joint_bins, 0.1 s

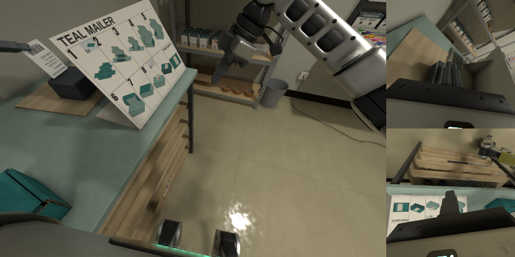R joints 80 13 -60 72 89 -96 136, 503 14 154, -8 41 -91, -98 -19 0, 0. L joints 67 81 -61 48 -38 56 -33, 519 638 185, 87 -26 -42, 1 -85 53, 0. Torso joints 348. Base. Head 10 51. Camera 115 13 395, 62 11 -78, 17 -98 0

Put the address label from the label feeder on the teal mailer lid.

128 128 128 128 128 128 128 0 129 131 129 132 127 128 131 1 128 128 128 128 128 128
